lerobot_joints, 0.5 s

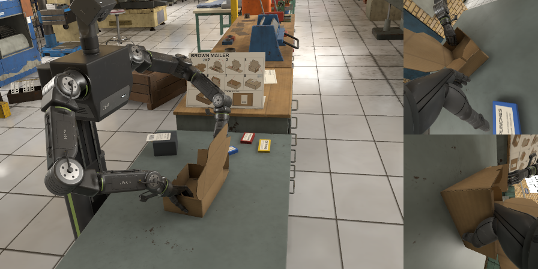R joints 34 46 -79 103 26 -26 -32, 445 -105 24, 60 -7 -79, -3 99 -11, 4, tips 13 29 104, 21 45 105, 2 45 105, -10 44 102, -23 43 91. L joints 37 68 -65 96 98 -50 -75, 425 308 76, 8 12 -99, -10 99 11, 81, tips 13 10 103, 18 -89 104, 4 -90 106, -11 -90 102, -24 -88 86. Torso joints 829. Base. Camera 1020 -1177 900, -38 82 -43, 92 39 -6
{"right_j1.pos": 34.0, "right_j2.pos": 46.5, "right_j3.pos": -78.8, "right_j4.pos": 103.3, "right_j5.pos": 26.0, "right_j6.pos": -26.3, "right_j7.pos": -31.5, "right_grip.pos": 5, "right_thumb_x.pos": 12.9, "right_thumb_y.pos": 28.5, "right_thumb_z.pos": 104.2, "right_index_x.pos": 20.7, "right_index_y.pos": 45.2, "right_index_z.pos": 105.1, "right_middle_x.pos": 2.5, "right_middle_y.pos": 44.8, "right_middle_z.pos": 104.7, "right_ring_x.pos": -10.1, "right_ring_y.pos": 44.2, "right_ring_z.pos": 101.7, "right_little_x.pos": -22.7, "right_little_y.pos": 42.9, "right_little_z.pos": 91.4, "left_j1.pos": 37.2, "left_j2.pos": 67.5, "left_j3.pos": -65.0, "left_j4.pos": 95.5, "left_j5.pos": 98.5, "left_j6.pos": -49.8, "left_j7.pos": -74.6, "left_grip.pos": 100, "left_thumb_x.pos": 12.7, "left_thumb_y.pos": 10.4, "left_thumb_z.pos": 103.1, "left_index_x.pos": 17.6, "left_index_y.pos": -89.2, "left_index_z.pos": 104.1, "left_middle_x.pos": 3.7, "left_middle_y.pos": -89.9, "left_middle_z.pos": 105.6, "left_ring_x.pos": -10.6, "left_ring_y.pos": -89.8, "left_ring_z.pos": 101.8, "left_little_x.pos": -23.7, "left_little_y.pos": -87.9, "left_little_z.pos": 85.7, "t1.pos": 829.5, "forward.pos": 0.0, "left.pos": 0.0, "turn_left.pos": 0.0}

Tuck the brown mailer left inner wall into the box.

{"right_j1.pos": 32.7, "right_j2.pos": 46.1, "right_j3.pos": -78.1, "right_j4.pos": 102.3, "right_j5.pos": 23.9, "right_j6.pos": -25.4, "right_j7.pos": -31.3, "right_grip.pos": 0, "right_thumb_x.pos": 16.3, "right_thumb_y.pos": 57.1, "right_thumb_z.pos": 90.5, "right_index_x.pos": 16.6, "right_index_y.pos": 31.1, "right_index_z.pos": 98.6, "right_middle_x.pos": 3.5, "right_middle_y.pos": 37.7, "right_middle_z.pos": 101.1, "right_ring_x.pos": -9.8, "right_ring_y.pos": 41.4, "right_ring_z.pos": 100.6, "right_little_x.pos": -22.6, "right_little_y.pos": 42.5, "right_little_z.pos": 91.2, "left_j1.pos": 37.0, "left_j2.pos": 61.4, "left_j3.pos": -66.6, "left_j4.pos": 88.1, "left_j5.pos": 96.2, "left_j6.pos": -51.3, "left_j7.pos": -71.1, "left_grip.pos": 100, "left_thumb_x.pos": 12.9, "left_thumb_y.pos": 11.1, "left_thumb_z.pos": 103.4, "left_index_x.pos": 17.5, "left_index_y.pos": -89.5, "left_index_z.pos": 104.6, "left_middle_x.pos": 3.7, "left_middle_y.pos": -90.1, "left_middle_z.pos": 105.5, "left_ring_x.pos": -10.4, "left_ring_y.pos": -89.2, "left_ring_z.pos": 101.8, "left_little_x.pos": -23.6, "left_little_y.pos": -88.1, "left_little_z.pos": 85.9, "t1.pos": 828.9, "forward.pos": -0.1, "left.pos": 0.0, "turn_left.pos": 0.0}
